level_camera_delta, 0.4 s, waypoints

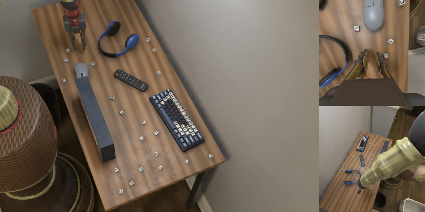R -310 1346 1144, 0 100 -1, -97 0 -24, 24. Base. Camera 1401, 4 85 52, 100 -5 0

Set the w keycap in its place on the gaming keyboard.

R512487486500467500500 B500500500
